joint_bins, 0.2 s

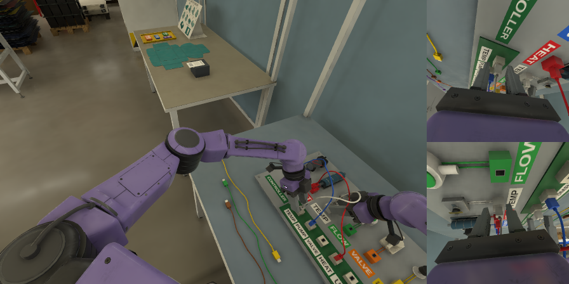R joints 78 58 81 92 -68 -52 -19, 569 -222 57, 25 43 -87, -86 50 0, 36. L joints 81 3 75 57 -39 -72 -55, 517 -102 58, -23 -44 -87, 89 -46 0, 36. Torso joints 736. Base. Camera 122 36 692, 61 30 -73, 45 -89 0

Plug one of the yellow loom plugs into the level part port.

126 124 133 114 152 110 93 97 139 146 119 162 113 157 159 97 128 128 128 128
